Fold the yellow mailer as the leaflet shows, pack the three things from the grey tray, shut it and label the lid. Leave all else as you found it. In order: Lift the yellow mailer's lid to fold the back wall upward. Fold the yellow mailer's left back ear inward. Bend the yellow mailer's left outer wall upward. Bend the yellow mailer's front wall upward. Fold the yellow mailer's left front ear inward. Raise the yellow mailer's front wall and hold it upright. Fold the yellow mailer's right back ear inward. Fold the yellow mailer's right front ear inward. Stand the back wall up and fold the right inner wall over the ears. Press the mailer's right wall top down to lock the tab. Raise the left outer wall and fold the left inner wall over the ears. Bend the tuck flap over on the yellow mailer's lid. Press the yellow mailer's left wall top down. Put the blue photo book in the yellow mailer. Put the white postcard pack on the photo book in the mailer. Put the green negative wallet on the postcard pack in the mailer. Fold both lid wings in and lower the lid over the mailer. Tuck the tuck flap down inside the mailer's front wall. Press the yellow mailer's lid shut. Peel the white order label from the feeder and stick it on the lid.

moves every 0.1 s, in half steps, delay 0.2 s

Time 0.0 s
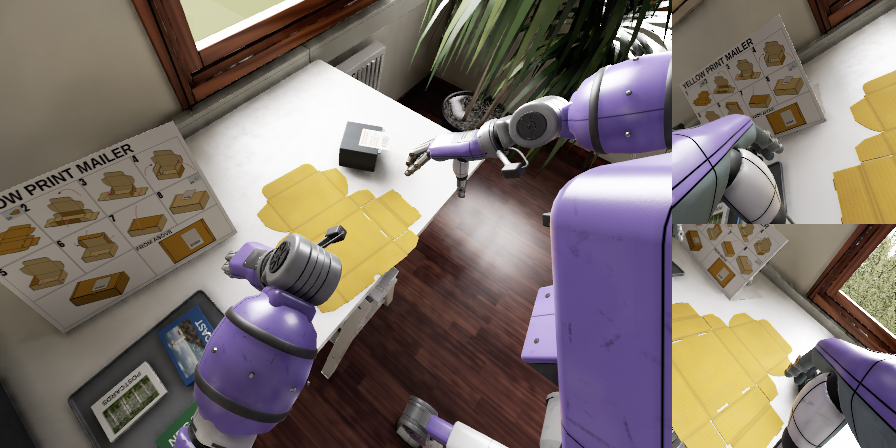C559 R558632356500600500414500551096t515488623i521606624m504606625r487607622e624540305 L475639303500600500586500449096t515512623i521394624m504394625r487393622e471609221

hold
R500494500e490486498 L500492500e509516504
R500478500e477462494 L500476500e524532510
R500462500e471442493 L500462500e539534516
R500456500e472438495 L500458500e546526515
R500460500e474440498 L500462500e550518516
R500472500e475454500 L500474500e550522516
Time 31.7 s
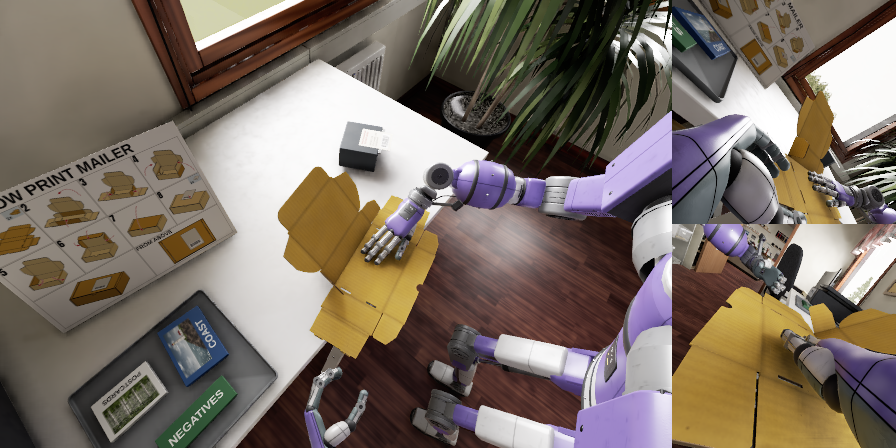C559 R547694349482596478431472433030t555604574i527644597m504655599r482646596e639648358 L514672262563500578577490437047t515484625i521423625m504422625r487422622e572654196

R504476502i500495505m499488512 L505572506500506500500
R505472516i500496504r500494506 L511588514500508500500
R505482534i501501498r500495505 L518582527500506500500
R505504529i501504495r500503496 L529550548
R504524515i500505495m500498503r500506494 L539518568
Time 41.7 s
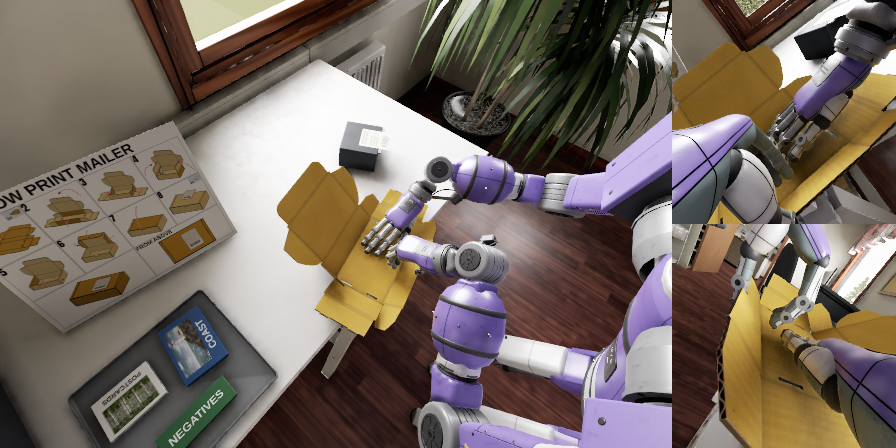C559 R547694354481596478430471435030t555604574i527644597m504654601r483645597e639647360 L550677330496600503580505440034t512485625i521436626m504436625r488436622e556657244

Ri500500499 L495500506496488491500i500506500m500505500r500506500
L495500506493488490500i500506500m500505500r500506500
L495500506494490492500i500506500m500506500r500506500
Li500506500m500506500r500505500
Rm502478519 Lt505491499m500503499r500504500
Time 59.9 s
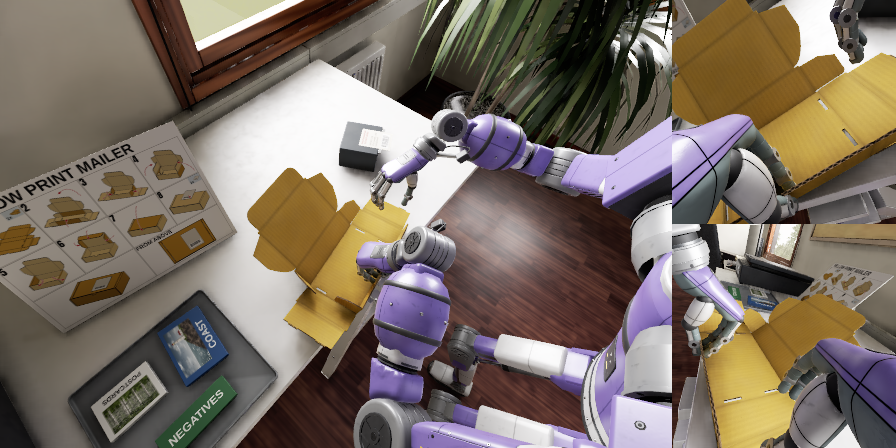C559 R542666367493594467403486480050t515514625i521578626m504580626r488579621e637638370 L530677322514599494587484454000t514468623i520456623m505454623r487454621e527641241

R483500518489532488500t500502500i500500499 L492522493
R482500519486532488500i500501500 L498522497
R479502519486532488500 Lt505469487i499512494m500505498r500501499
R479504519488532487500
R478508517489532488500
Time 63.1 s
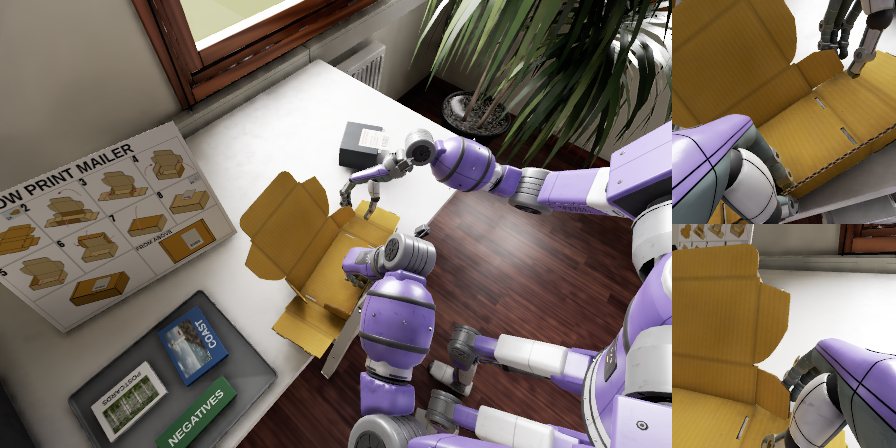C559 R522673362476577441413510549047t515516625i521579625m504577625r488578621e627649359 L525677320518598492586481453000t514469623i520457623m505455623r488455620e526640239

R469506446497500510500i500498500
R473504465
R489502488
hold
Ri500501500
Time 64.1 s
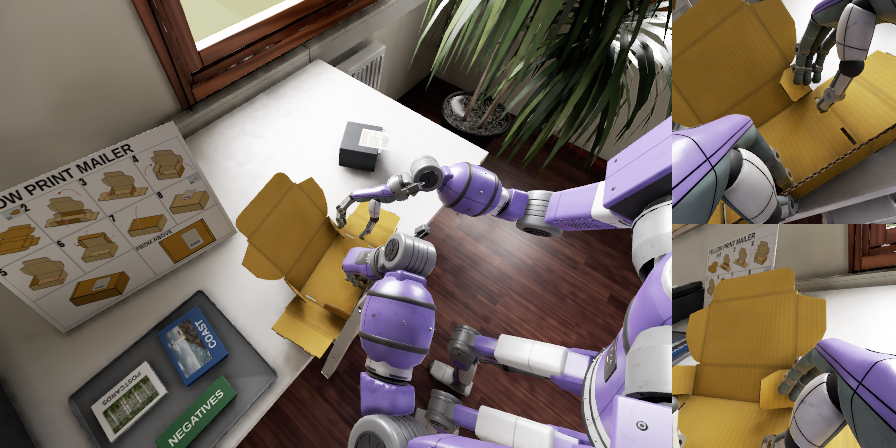C559 R517673351465571439413500549046t515516625i521577625m504577625r488578621e628653352 L525677320518598492586481453000t514469623i520457623m505455623r488455620e526640239

R533474550510500503500t500503500i500495500m500496500r500495500
R544490532510500503500t500503500i500495500m499496500r500495500
R558504511511500504500t500504500i500495500m499495500r500495500
R566514500511500504500i500495500m500496500r500495500
R564514499511502504500t500503500i500495500m500495500r500495500
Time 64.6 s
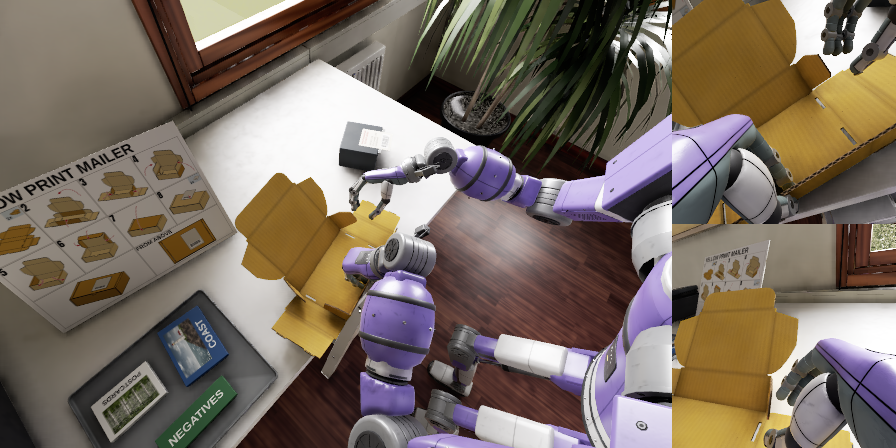C559 R528668362463575445413493549031t515523624i521568625m504570625r488569621e639649356 L525677320518598492586481453000t514469623i520457623m505455623r488455620e526640239

R566514500512502503500t499504500i500495500m500495500r500495500
R566514498514500505500i500495500m500495500r500495500
R564516492512500506500t500504500i500495500m500495500r500495500
R561518484510500507500t500504500i500495500m500495500r500495500
R551518474512500509500t500504500i500495500m500495500r500495500
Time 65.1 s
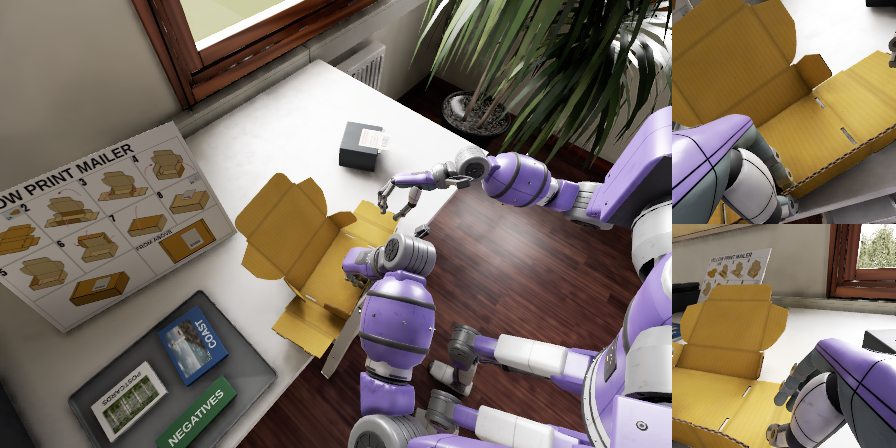C559 R545672362459579455414483548018t515528624i521560625m504563625r488562621e659646351 L525677320518598492586481453000t514469623i520457623m505455623r488455620e526640239

R541518464512502509500t500504500i500495500m500495500r500495500
R509514456506502505500t500504500i500494500m500495500r500495500e516514445
R480508450t500504500m500495500r500495500e483530451
R458504461496498498500t500505500m500495500e459536473
R449502483492498496500t500505500
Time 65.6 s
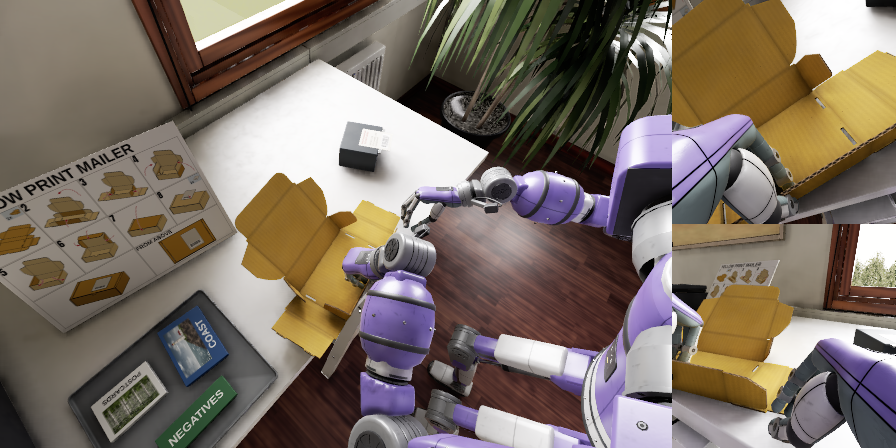C559 R554675353453580462416474548004t515534624i521552626m504555625r488554622e667646338 L525677320518598492586481453000t514469623i520457623m505455623r488455620e526640239

R442500506489498496500t500505500
R437498513482496496500t500505500
R435496504476496498500t500504499i500497499m500499500
R443496488473496501500t502515494i499491496m501496498
R455498464480496503500t501507497i500496498m500498499
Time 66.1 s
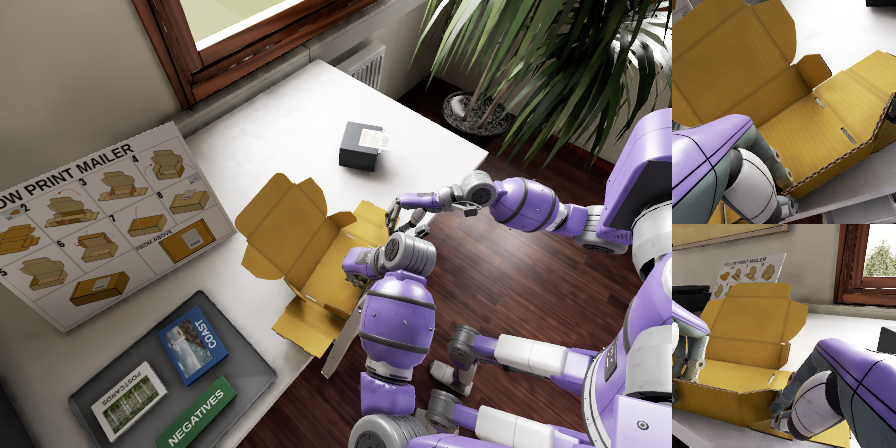C559 R540675351457577453414481548000t515540625i521551626m504550625r488551622e651653343 L525677320518598492586481453000t514469623i520457623m505455623r488455620e526640239

R467500453t501504499i500498499m500500499
R481500465m500501500
Rt501503499i500498499
Rm500499500
Rm500499500
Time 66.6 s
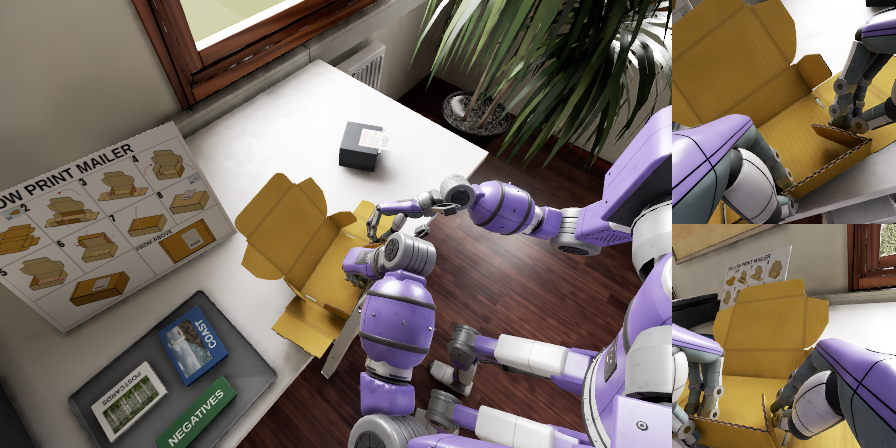C559 R531674342457570444414486548000t514541624i521551625m504550625r488551622e645656340 L525677320518598492586481453000t514469623i520457623m505455623r488455620e526640239

R500502500
R502500503t501502499m500501500
R513494523t500489503i500511503m499512503r499513504
R523488547498500501500t500466504i501530504m499533505r498534505
R525488569495494506500t500454501i500548500m500549501r499546501e519474548
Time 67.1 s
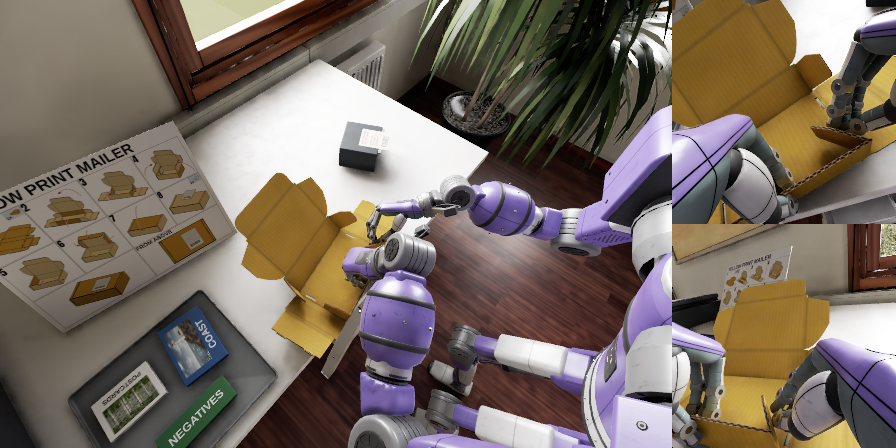C559 R532674344457570444414485548000t514540624i521553626m504553626r487554623e646655341 L525677320518598492586481453000t514469623i520457623m505455623r488455620e526640239

R518488584491486512500t501459496i499537497r501535498e506472558 L502518496
R510488596489482518500i499525495r502518497e484478555 L505512494503500510500
R505490599487478522500m501510497r501511497e458488544 L508504491510500520500
R503496596485478524500 L510494490511500522500
R502502589485478524500r500505498 L510484493510500520500t505470487i499514492m500507496
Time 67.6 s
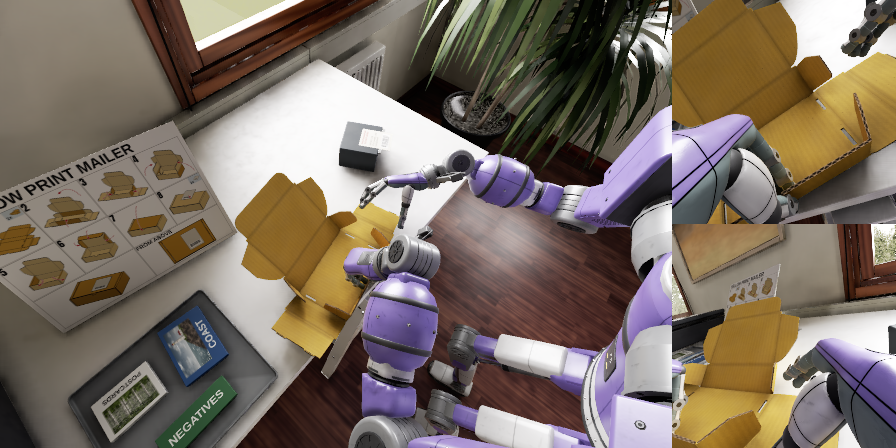C559 R537671366457560433410478539096t515489623i521605625m504603627r488602623e644650354 L526677320511599496587488453000t514468623i520456623m505455623r488455620e527641237

R501526554491486517500 L506468498t504474489i499512493m500506496e493492500
R500546520 L502456499t503479492i499510494m500505497r500501500e487484510
R501538502 L499450498500500500500t503481493i499509495m501504497e485484514
R498516497 L500452500m502504498e488486517
R486504491 L501470502i498509496r501502499
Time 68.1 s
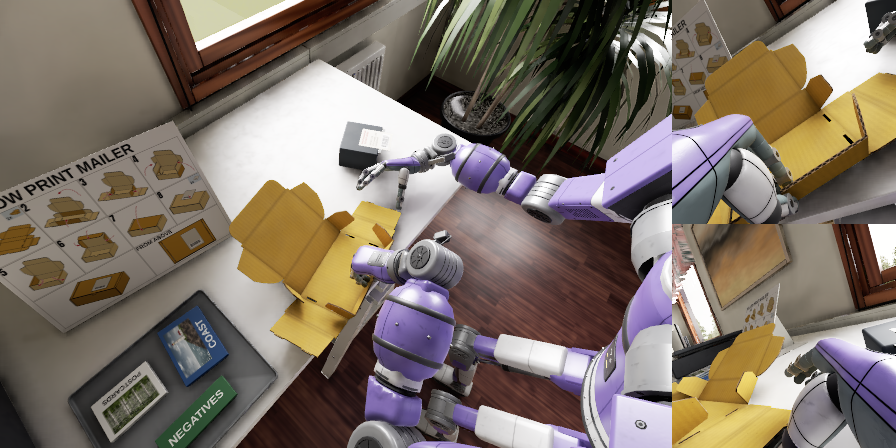C559 R537676378457550424410469531096t515488623i521606624m504606625r487607622e631649358 L526668319502600501588499453000t514468623i522455623m503454623r488454620e525639237

R471502482 Li496508496
R463504475
R465502477
R479500486
L500504500
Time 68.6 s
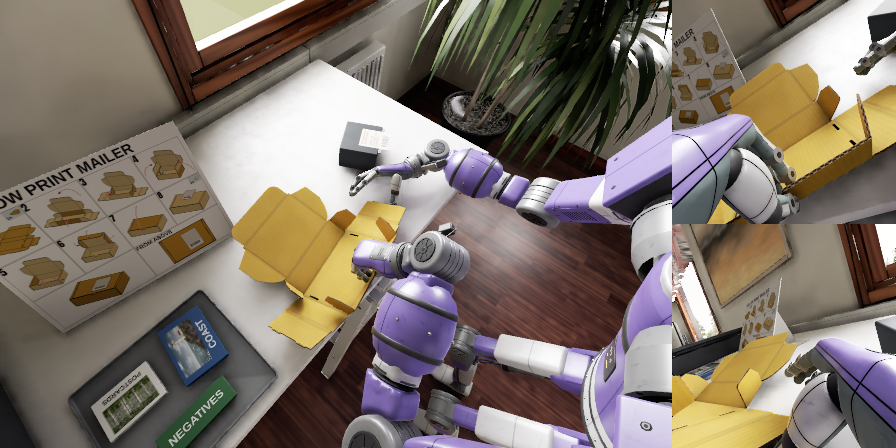C559 R530677373457550425410470531096t516488623i521606624m504606625r487607622e627651356 L526664319502600501588499453000t515469623i524456623m505455623r488454620e524638239

R500502500 L500520500
R500502500 L500538500i495509495
L500548500
L500548500
Rt499500500 L502550499
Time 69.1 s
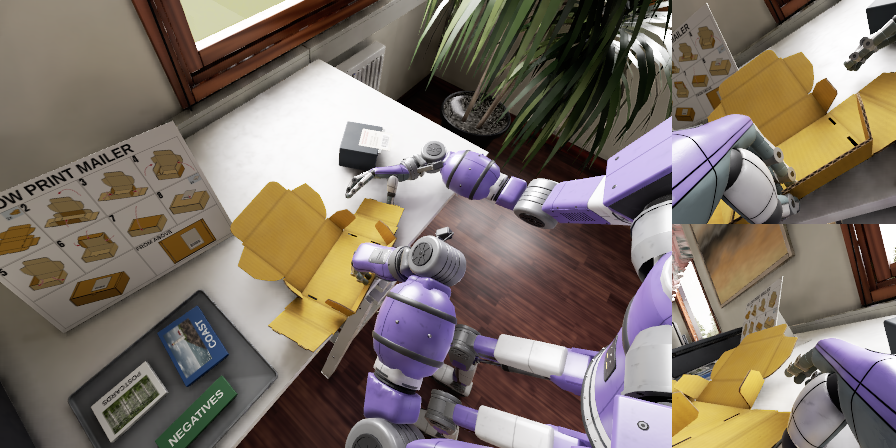C559 R529677373457550425410470531096t516488623i521606624m504606625r487607622e627651356 L526670319502600501588499453000t515469623i522456623m505455623r488455620e526640237

L499546498
L499530498
Lt503478492
Lt504474490m500504498r499500500
Lt504471488i497511494m500505497
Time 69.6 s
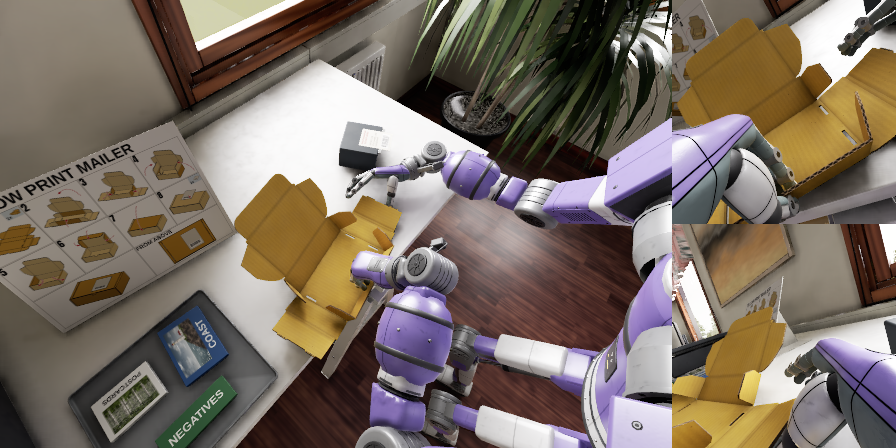C559 R530677373457550425410470531096t515488623i521606624m504606625r487607622e627651356 L526677319501600501588499453000t515469623i522457623m505455623r488455620e528642235

R496500501499500498500 Lt504469487i497512493r500501499
R477490510488506491500 Lt504470487r501502499
R458478517477510483500t500499500 Lm500506497
R452474513473510478500
R458478507475506474500
R468486497478500471500
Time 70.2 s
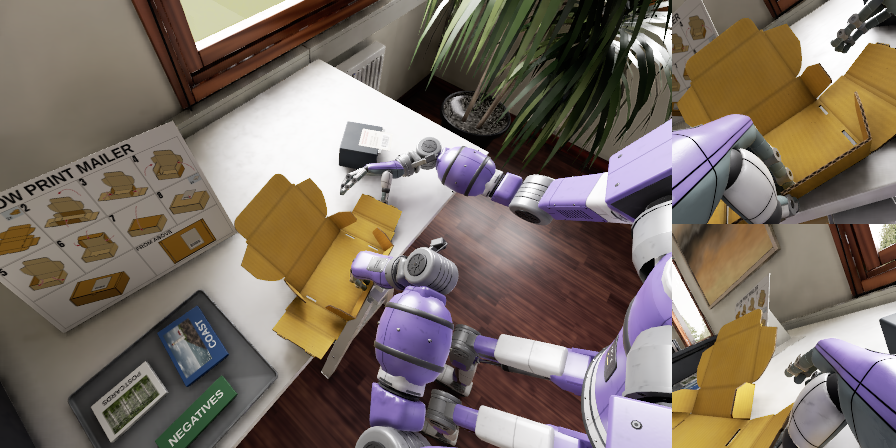C559 R523673375459544420409484539096t514486622i521606624m504606625r487607622e622649359 L526677319501600501588500453000t514469623i521457622m507455623r488456620e528642235

R476492488480494470500t502502501
R479494483480490470500
R478494481479490469500t503503501
R476496475480488470500t503503501 Lm498507495r500501500
R476496468479486473500t503503501
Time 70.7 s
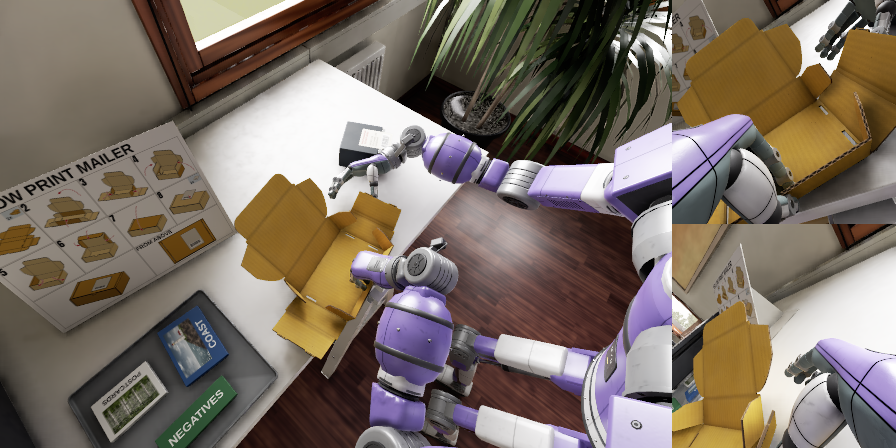C559 R517670371474537411407517534096t513486622i521606624m504606625r487607622e613643365 L526677319501600501588500453000t514469623i521457622m507455623r488456620e528642235

R473496461478482474500t503503501
R473496455477482477500t503503501
R484494452482488483500
R501494454493496490500
R518496461505504496500i500499500 L496516498493500490500m500506497r500502499e494494505
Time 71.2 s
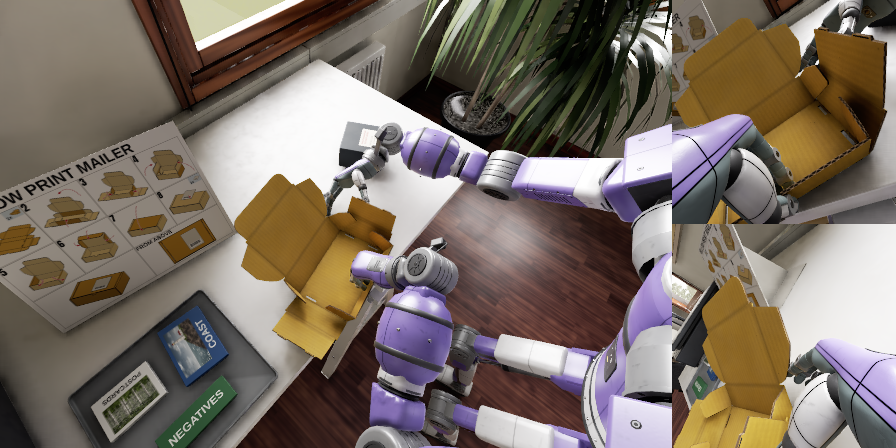C559 R512668360494522403410541515096t515489623i521606624m504606625r487607622e600638366 L526677319501600502588499452000t514469623i521456622m505455622r488455620e528642235

R527496467513512498500 L493516500487500480500
R526494475521518494500t501501500 L491518502485498476500
R522494483525520493500e574504512 L492518499485498476500
R513496490516514495500e546498511 L492518499483500475500
Rt500500499i500498501m499499500 L492520499485500476500
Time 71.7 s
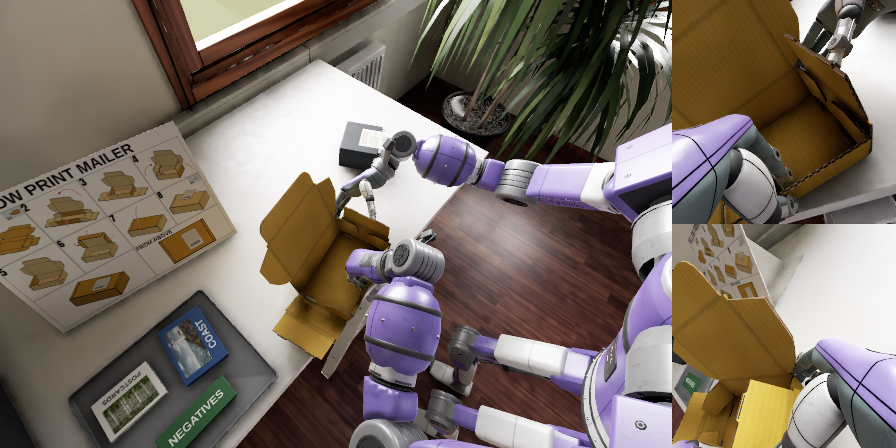C559 R518667353485535408415542530096t517491623i521607623m505607625r487607622e617643366 L525677320516599494587483453000t514469623i521457622m504455623r488456620e526640238

Rt499501500 L496518498491500484500
Rm499497501 L499516496495500494500
Rt500501500 L501516494
Rt500501500i500497501
Rt499501500
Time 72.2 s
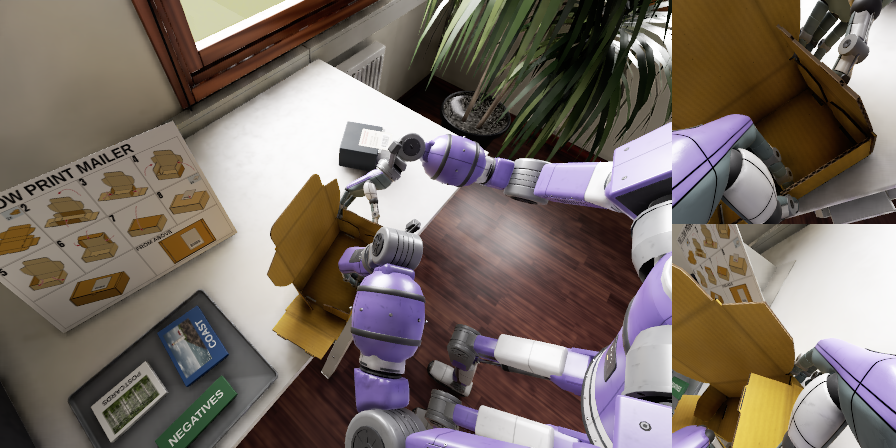C559 R518667352483538409416542534096t516491623i521606624m504607625r487607622e619643366 L525678320526596488584471454000t514469623i521457622m504455623r488456620e525639241

Ri500497500
Ri500497501m500497500
Ri500497501
Ri500495501
R499502496500504503500t499501500i500494501
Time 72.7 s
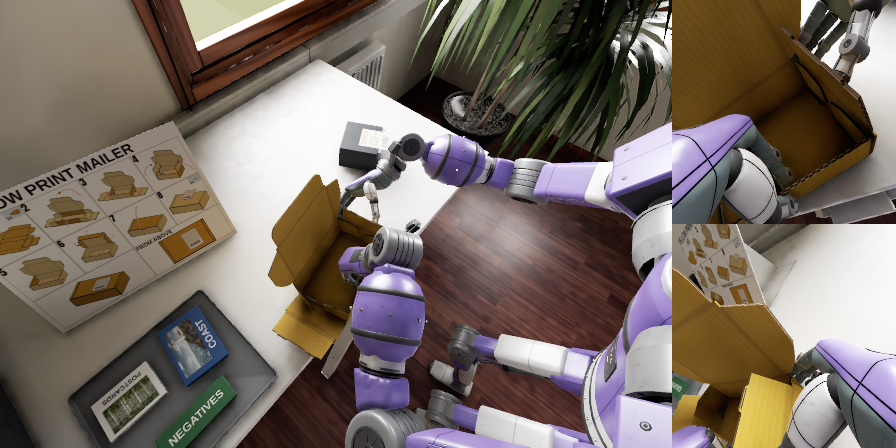C559 R518667352483538409416542533096t516491623i521605624m504607625r487607622e619643366 L525678320526596488584471454000t514469623i521457622m504455623r488456620e525639241

R495504481499510508500i500495501 L502516496
R494506469498516514500i500495501 L500518497498498501500
R494512462499514521500i500494502
R494518462501510527500i500493502m499500500
R499522468501502532500i500493502m500501500
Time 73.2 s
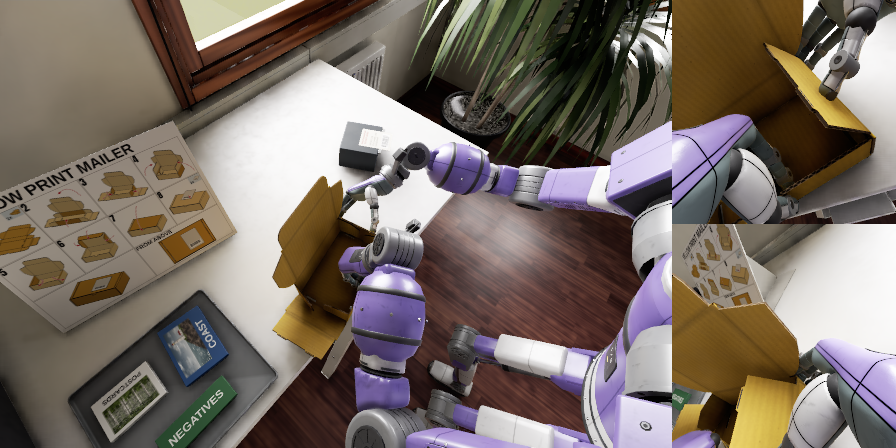C559 R517667348471534411415534541096t516492623i521600625m504605625r487607621e624647362 L525678320526596488585472455000t514469623i520457622m504456622r488456620e525639241

R503522478505496534500i500493502m500502500
R505522486507494532500
R506520491506492531500t496500500
R504514492505494519500t494499500 L502516496
R504512492i500496501
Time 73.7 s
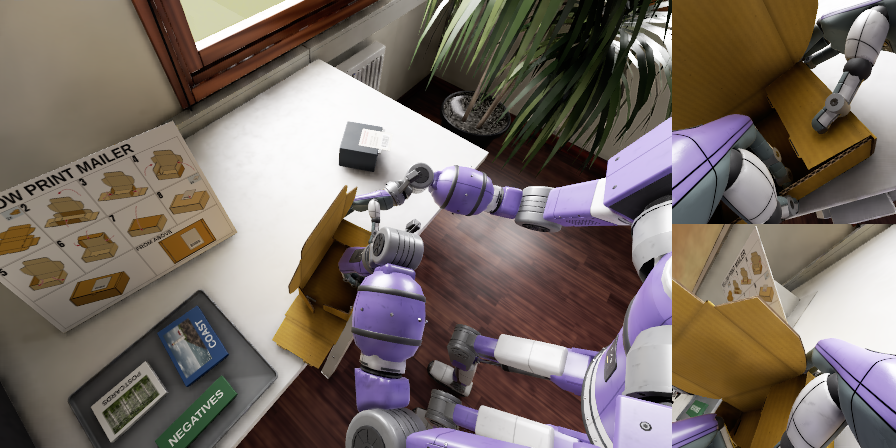C559 R517671345464528411409508540094t520493623i521597627m504606625r487607621e626653352 L524678320526596488585472455000t514469623i520458622m504456622r488456620e525639241

R504510492t491500499
Rt490500499i500496500
Rt489500499i500496500
Rt489500499i500497500
Rt488499499
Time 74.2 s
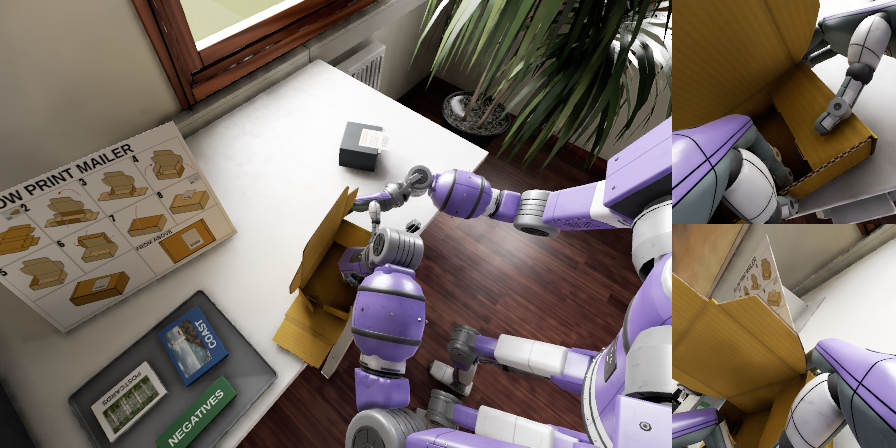C559 R517671344464528411408505539093t520494623i521597626m504606625r487607621e625654351 L524678320526596488585472455000t514469623i520457622m504456622r488456620e525639241

Rt488499499i500497501
Rt488499499i500496501
Rt488499499
R502510496t487500499i500495502 L502514496t503481494i499507496m501503498
R498510497 L502506496t500497500i500501500m500501500r500501500
R496510498t487500498i501494501 L504498499501500504500t500501500i500499500m500499500r500499500
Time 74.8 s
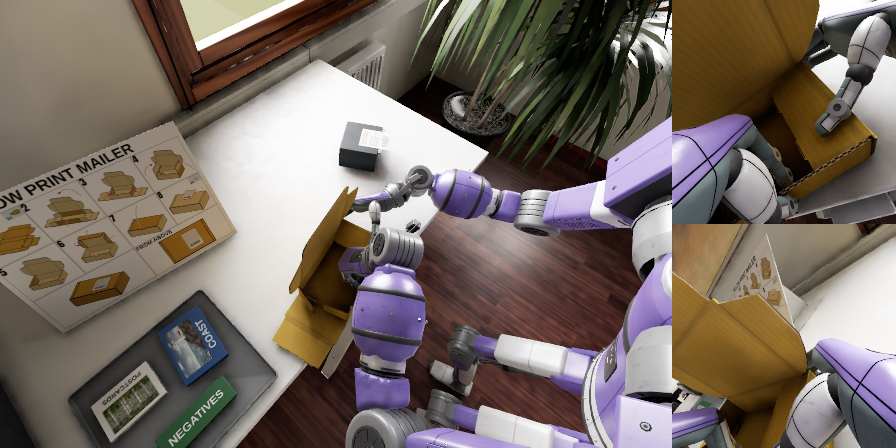C559 R517671344464528411408506539093t518494624i521598626m504606625r487607621e625653351 L524678320526596488585472455000t514469623i520457622m504456622r488456620e525639241

Rt486502499 L508490504511502514500t500501500i500499500m500498500r500498500
Ri500497500 L512482509521502521500t500501499i500498500m500497500r500497500
L514478512525502526500t500501499i500497500m499497500r500497500
Rt486504499i500501500 L511480514523502527500t501506500i501487501m499488501r500492500
L501484514522500529500t501511501i501482502m500483501r499482501e503502488
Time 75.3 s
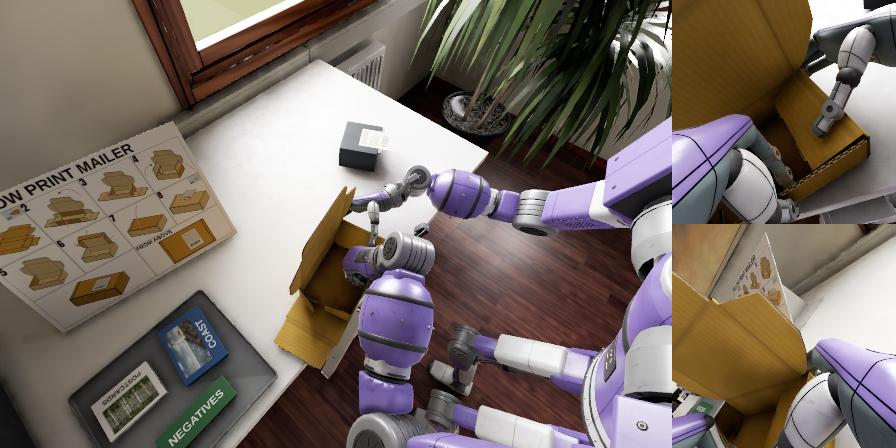C559 R516671344464527411408506539095t516491623i521595627m504606625r487607621e625653351 L526675322515599497587486452004t513473623i521455622m504453622r488454620e526641238

Rt486503499 L496488515522500529500t501514501i500480502m500479502r499478502e500502490
Rt485503499i500498501 L495490516519500528500t501513501i500478502m500479502r500477502
Ri500499500 L499494518515500524500t501507501i500484502m500485502
L507498522509500516500t500501501i500490501r500490500
Rt487504499i500499500 L513506523t500497500
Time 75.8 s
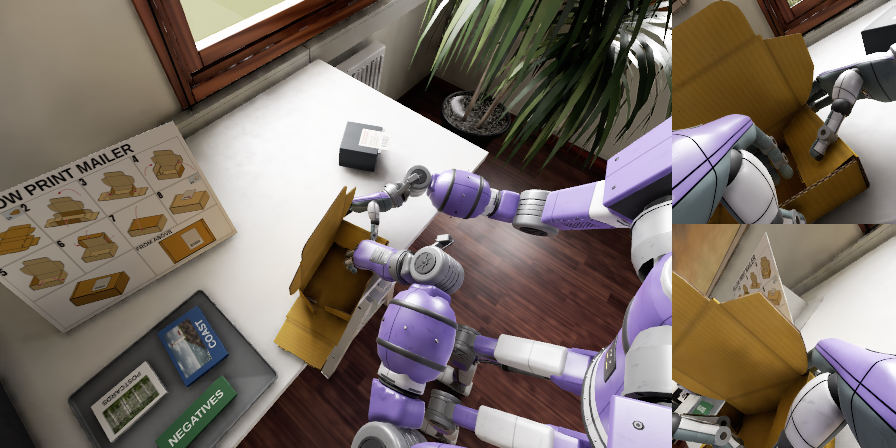C559 R516671344464527411408506539096t515490623i521598627m504606625r487607621e625654352 L525671326489598516586517452047t515488624i521427625m504426625r487427622e527642236

Rt489504499 L511512522500500497500t500496500r500498500
Rt490503499 L507518520499500488500
Rt493502499i499500500 L503522518497502482500
Rt496502500 L503526518497502480500t500498500
Rt498502500 L505528519499502478500
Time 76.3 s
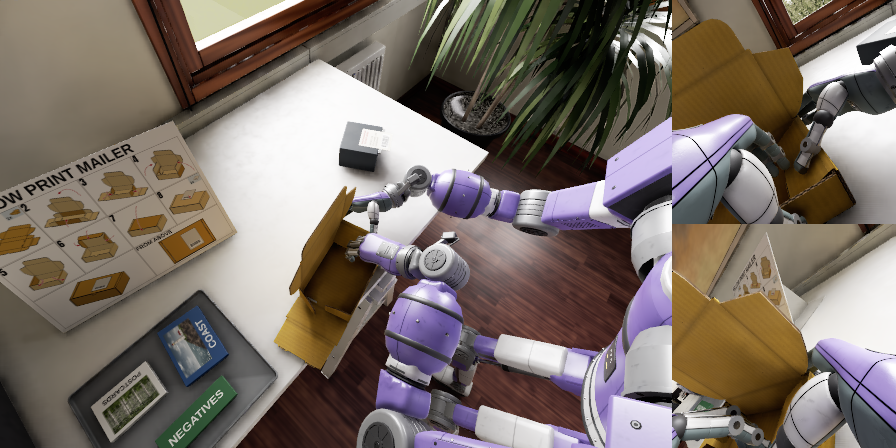C559 R516671344464528411408506539096t514490623i521598626m504606625r487607621e625654351 L528674332490598518586518452051t515487624i520421626m504421626r487420622e530644240

Rt496503500 L505528514499502478500t500498500
Rt501502500 L505530506497500482500t501497500e501498502
Rt497502500 L504524499496500488500t501498500i501500499
L506518498m500499500
Rt495502500i501500500
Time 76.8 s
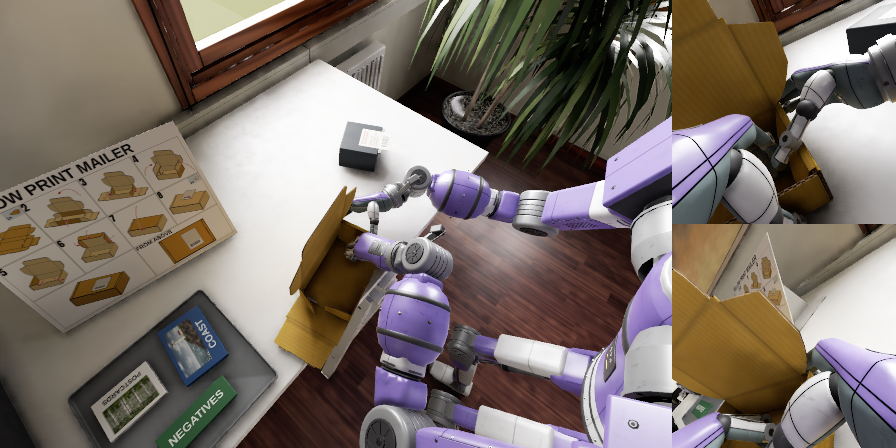C559 R516671344464528411408505539096t518491623i520598626m504606625r487607621e625653351 L529679335506598516587503452050t515486624i520421626m504421625r487420622e530644241

Rt497502500 Lt500499500
Rt495502500 L504516499498500494500
Ri500499500
Li502501501m500500502
Ri500498500
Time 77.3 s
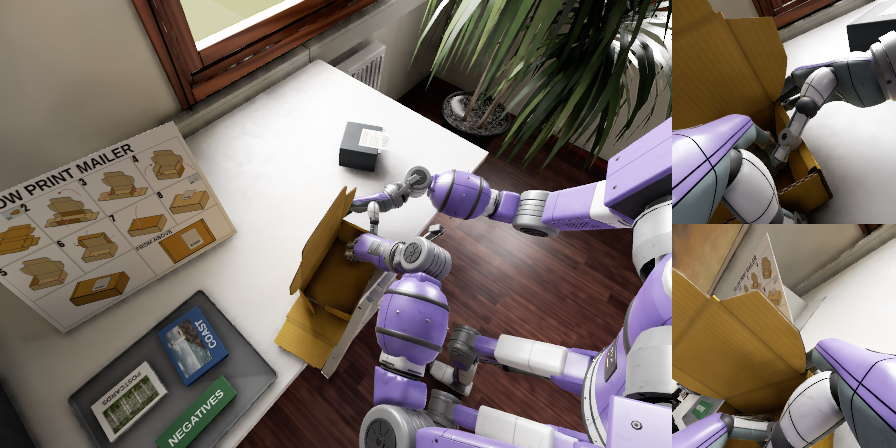C559 R516672344464528411408505539096t517490623i521599626m504606625r487607621e625654351 L529680335506599516588502452050t515485624i520420625m504421624r487420621e531644241

Ri500497501
Ri500496501
hold
Rt496502500i499498501 Lm499499503
Ri499500500
R498500501t497508503m500496500r500496500 Li502500500
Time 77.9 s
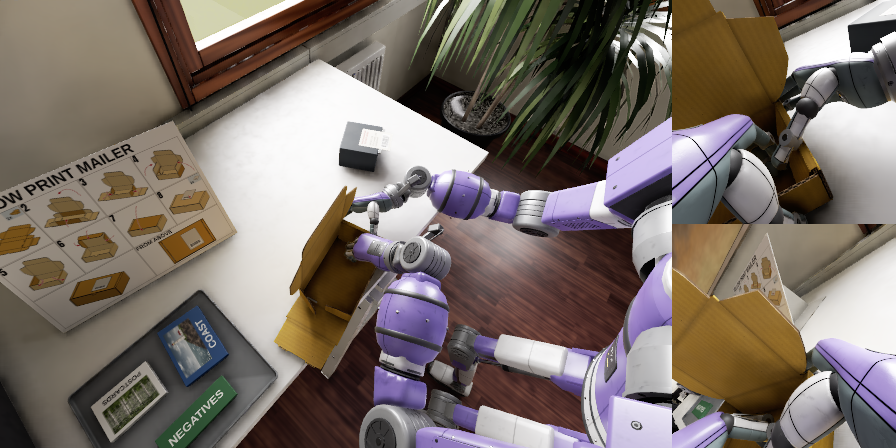C559 R516672344464528411408505539096t517490623i521597626m504606625r487607621e625654351 L529680335506598516588502452050t515486624i521421626m504421625r488420622e531644241

R492488503t498512502i500502499m500490500r500490500
R488476511t498513501i501504499m500488500r500488500
R495474526504504502500m500488500r500488500 Li502500500
R504478542510506503500t500506500m500488500r500488500
R509486548511508502500t501508501i500490501m500497500r500496500
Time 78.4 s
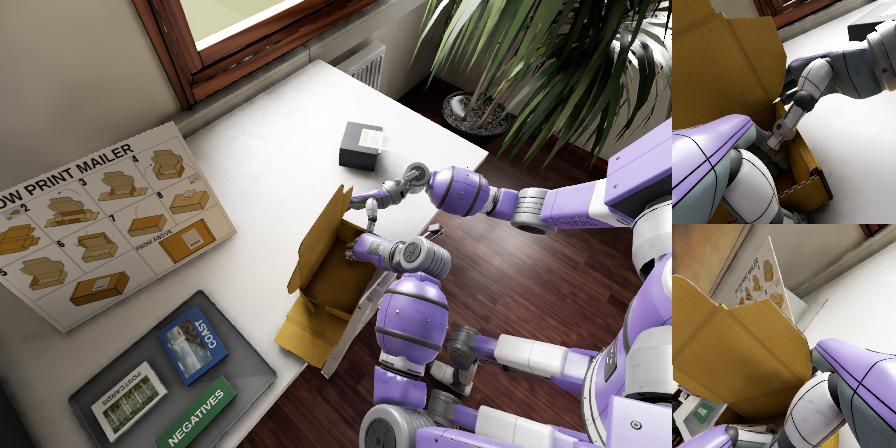C559 R515668347463529412408504539079t515503624i521601625m504594625r488594622e624652353 L529679335506598516588502452050t515486625i521421626m504421625r487420622e531644241

R512494549512510503500t501524499i500479501m500494500r500497500 Lm499498503
R519512538518514504500t500498500i500498500m500499500
R527528525522516503500t499495499i500504499m500498500r500498500
R530536510520514503500i500502499 Li501500500
R529536498511510502500i500494499r500499500
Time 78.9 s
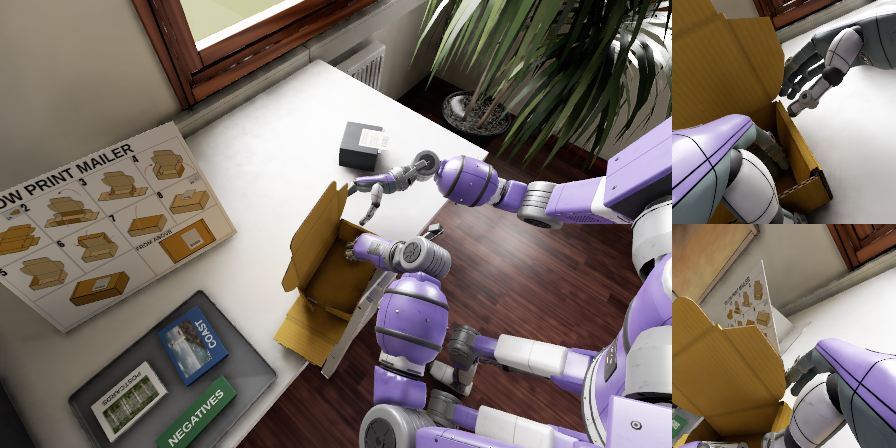C559 R519669358454540421413495549063t515511625i521593626m504586625r488587622e631651355 L529679335506598516588502452050t515486625i522421626m504421625r487420622e531644241

R527530489t501507500i500498501m500497500
R528520484t500499500i500501500m500499500
R531512479t500498500i500497500 Lm500497503
R527506479m500501500
R513502480 Lt500499499
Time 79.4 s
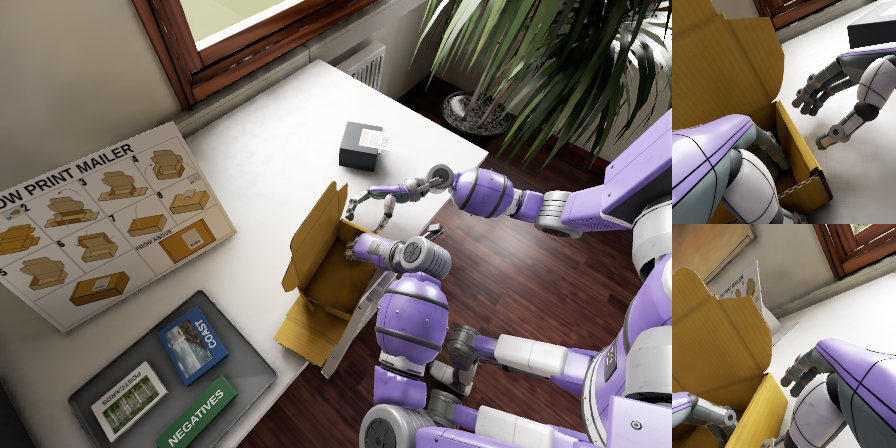C559 R527675355450544425415492552062t515510624i521589626m504585625r488586622e640653350 L529679335506598516588502452050t515486625i521421626m504421625r487420622e531644241

R502502483 L506514501i501500499
R497502490 L506502505
R496502495 L508492514498500494500
R494500492 L510490523499500496500
R492502483t501500500 L512490529t500500501i501500501m500499500
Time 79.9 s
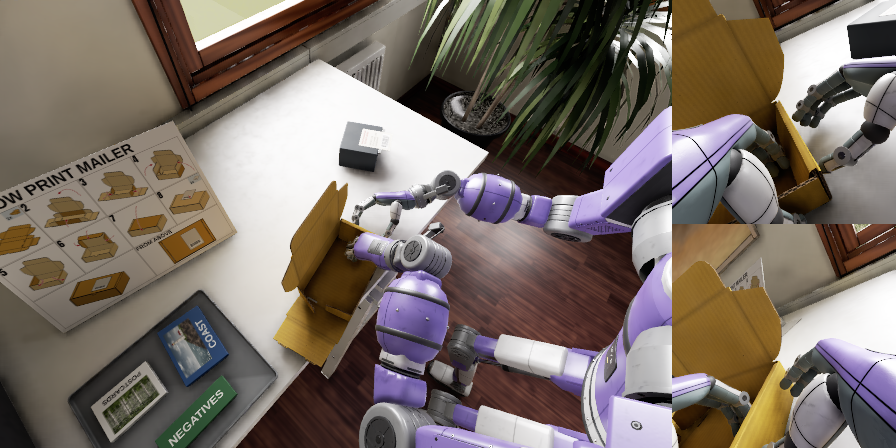C559 R528675352450544425415492552063t514508624i521586626m504585625r488586622e642653348 L530679335507599515588501452050t515485624i521421625m504419627r487420622e531643243

R490502477 L514490532i502500501m500502498
R490502477t503500501i501499500 L517494532502502499500t500500501
R494504482500498500500t504499501 L511502522498502501500m500502498
R494506482t505499501i502498500 L511508514498504501500i505500501
R494508482t506498500i503497500 L511514512497506502500
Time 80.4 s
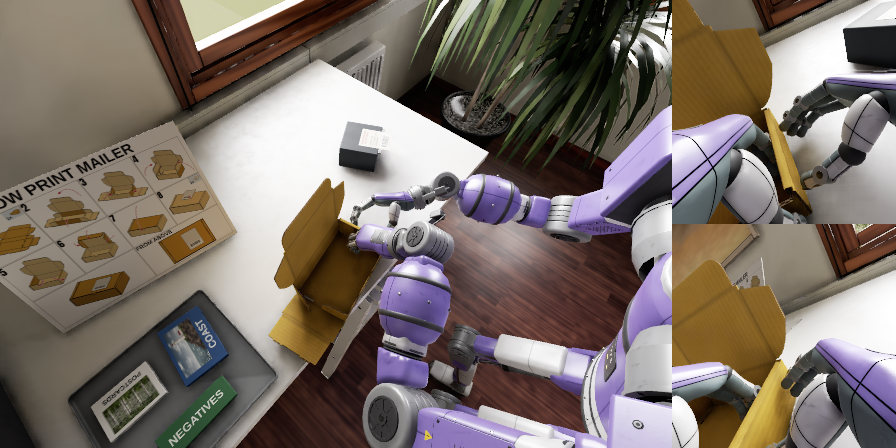C559 R528675351449544426416492553062t512509624i519587625m504585625r488586622e642653348 L531678340507599513589500455051t515486625i517421625m504420626r487420622e532643249

R495508484t507498500i503496500 L510516507i506499501
R497504490 L509508498502506496500i507499501
R502502496t507497500 L504502489507506492500e489500476
R506500505i502495500 L503498480
R508498511 L500496477i504501500
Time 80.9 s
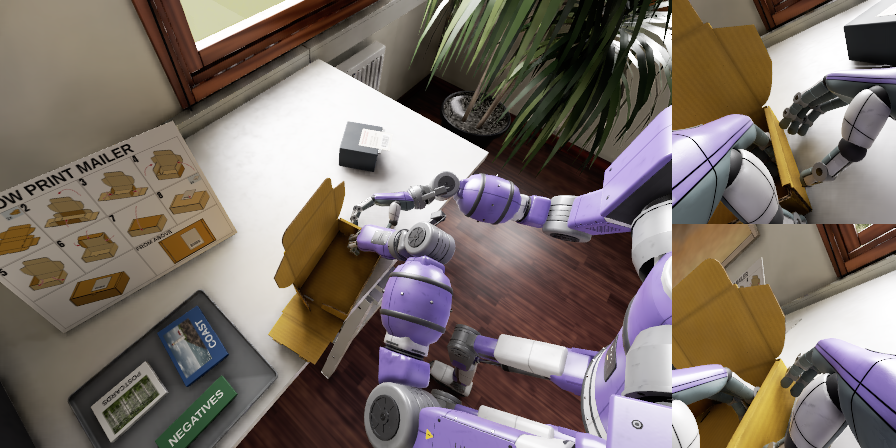C559 R528676351450544426415492552063t515508624i521586625m504585625r488586622e642653348 L531679339507599515589500454051t515486625i521420626m504421625r487420622e532644247

R506500511t501500500 L498496484
Rt497501500i499501500 Li498500499
Rt496501500i498502500 Li496500500
hold
Rt498501500
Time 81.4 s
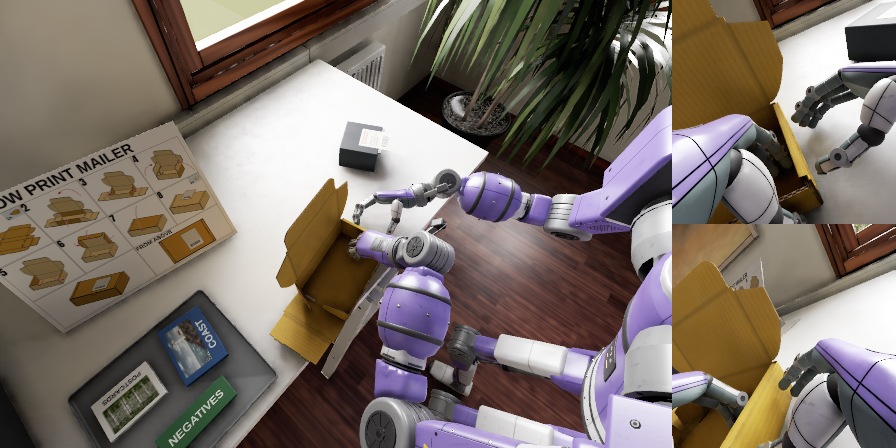C559 R529675352450544425415492552062t517507624i522584625m504585625r488586622e642653348 L531678336509598515588500453050t515486625i523421625m504421625r487420622e531644244

hold
hold
R502500499 L502500499
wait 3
R508488507502502503500t500504500i500495500m500496500r500496500 L501492479497504502500
R515476514508502507500t500510500i500490500m500490500r500490500 L500476460495508504500
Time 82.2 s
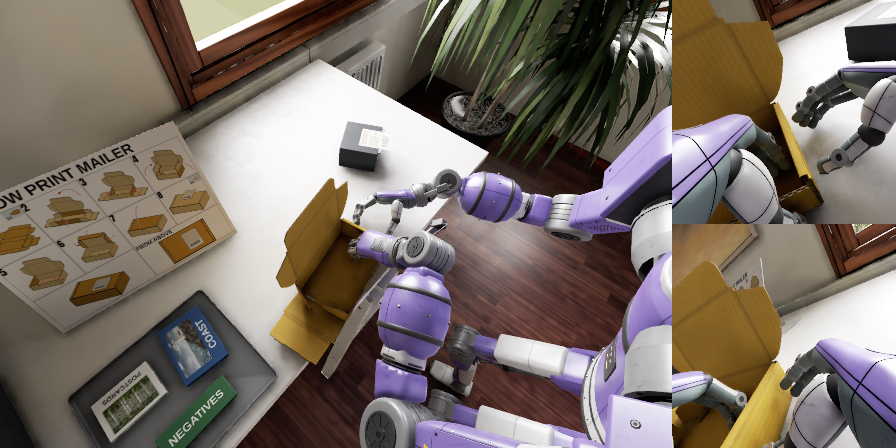C559 R529675352450544425415492552062t515508624i521585625m504585625r488586622e643653348 L531678336509598515588500453050t515486625i521421626m504421625r487420622e531644244

R510466507516494515500t500512500i500487500m500488500r500488500 L495446456500506507500
R503462500521486521500t500511500i500488500m500488500r500488500 L487422462508506511500e472478466
R496458495523482523500t500510500i500489500m500488500r500488500 L479428463511512512500e467472450
R495458496525482523500t500509500i500496500m500494500r500495500 L473450458510522510500e466468428
R494464495525482523500t500503500i500497500m500496500r500495500 L469474456509532508500
